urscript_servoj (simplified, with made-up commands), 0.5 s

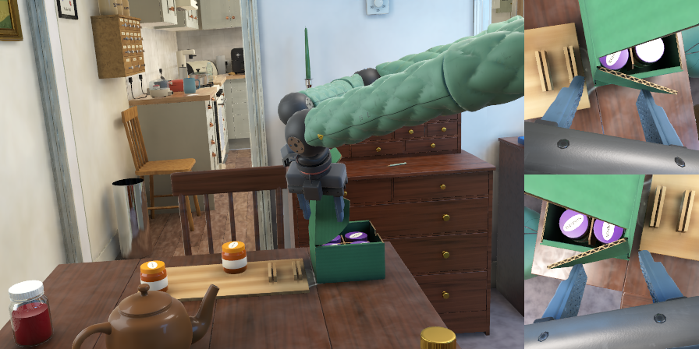R joints 74 30 -83 97 95 -72 -53, 752 48 162, -16 42 -89, 91 42 3, 60. L joints 94 54 -110 103 114 -60 -71, 744 234 162, -12 -43 -89, -94 33 -3, 60. Torso joints 704. Base. Camera 803 1382 519, 5 -97 -23, -100 -4 -7
right: servoj([1.2841, 0.5270, -1.4456, 1.6919, 1.6590, -1.2503, -0.9174])
right: rq_move(117)
left: servoj([1.6427, 0.9373, -1.9284, 1.7978, 1.9857, -1.0407, -1.2386])
left: rq_move(116)
set_torso([0.704])
set_base([0.000, 0.000, 0.0000])

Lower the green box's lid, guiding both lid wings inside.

right: servoj([1.2936, 0.4871, -1.4447, 1.6853, 1.6526, -1.2545, -0.8823])
right: rq_move(116)
left: servoj([1.6457, 0.9090, -1.9161, 1.8133, 1.9767, -1.0334, -1.1905])
set_torso([0.706])
set_base([0.000, 0.000, 0.0003])
